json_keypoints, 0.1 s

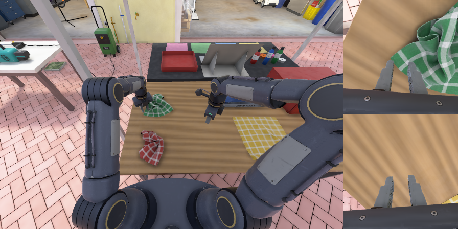R 444 -196 152, 0 1 -100, 87 -50 0, 24. L 603 178 44, 0 0 -100, 50 -87 0, 24. Base. Head 0 52. Camera 49 0 693, 62 0 -78, 0 -100 0
{"right": {"points": [444.1, -196.9, 272.3, 425.0, -185.3, 152.3, 463.1, -207.2, 152.2]}, "left": {"points": [603.1, 178.2, 164.3, 613.7, 159.4, 44.2, 592.1, 197.2, 44.3]}, "base": [0.0, 0.0, 0.000], "head": [-0.001, 0.900]}

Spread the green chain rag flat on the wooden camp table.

{"right": {"points": [444.4, -196.8, 272.2, 425.2, -185.2, 152.3, 463.3, -207.0, 152.1]}, "left": {"points": [602.3, 178.1, 143.4, 612.8, 159.2, 23.4, 591.2, 197.0, 23.4]}, "base": [0.0, 0.1, 0.000]}
